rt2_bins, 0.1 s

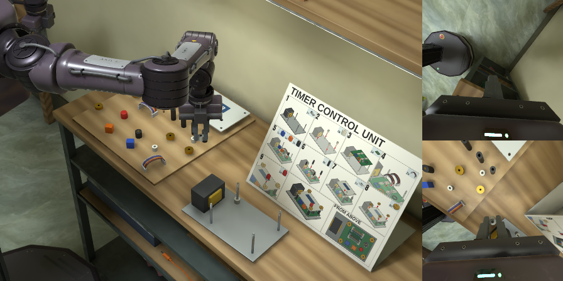R 418 -402 131, 0 0 -100, 62 -79 0, 15. L 454 251 137, 0 -1 -100, 96 29 0, 0. Base. Camera -636 -1239 1307, 59 45 -66, 61 -80 0

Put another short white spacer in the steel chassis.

0 124 110 127 128 128 128 255 128 128 128 128 128 128 255 128 128 128
